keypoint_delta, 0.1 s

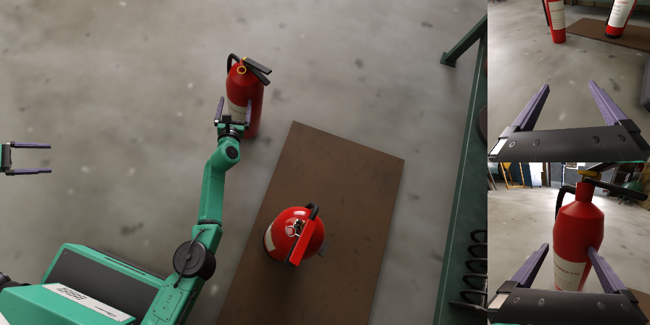R -11 878 510, 11 28 95, 99 -2 -11, 80. L -644 960 338, 85 50 19, 25 -5 -97, 80. Camera 1204, 2 95 32, 100 -2 0

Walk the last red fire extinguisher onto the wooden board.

R481498497480498491472501511 L500500500500501500500500500
